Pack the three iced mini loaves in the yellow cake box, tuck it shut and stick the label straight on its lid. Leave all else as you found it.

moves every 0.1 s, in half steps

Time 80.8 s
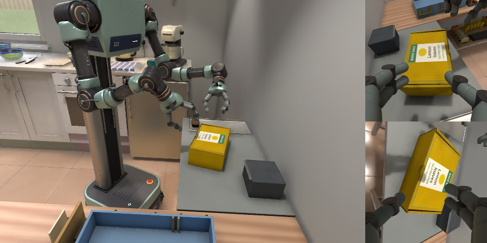C527 R506601442559579516578439515060t500460646i512537647m488537647e406589463 L540601479486556419406519529057t500538646i512464647m488464646e479580561

R464476478t500501500 L483476539t500502500
R483488490 L493488519m500499500
hold
hold
hold
hold
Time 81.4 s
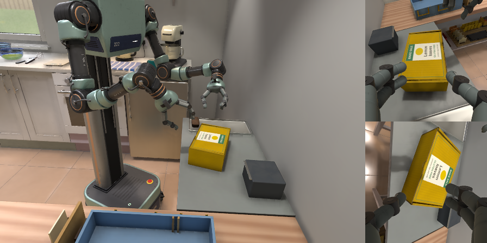C527 R503599440559579516578439515060t500460646i512537647m488538646e402588456 L539600483485556419406518529060t500539646i512462646m488462646e477582565

hold
R496498502
hold
hold
hold
hold
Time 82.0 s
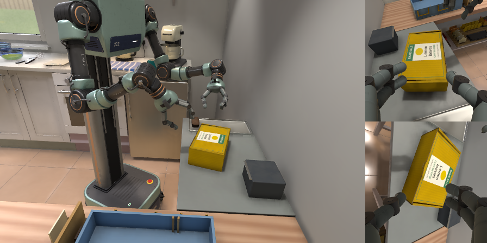C527 R503599440559579516578439515060t500460646i512538647m488538646e401588456 L538599483485556419406518530060t500539646i512462646m488462646e477582565

hold
hold
hold
hold
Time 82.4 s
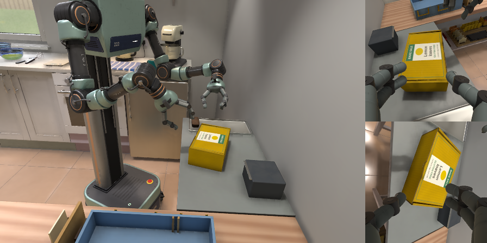C527 R503599440559579516578439515060t500460646i512538647m488538646e401588456 L539599483485556419406518530060t500539646i512462646m488462646e477582565

done
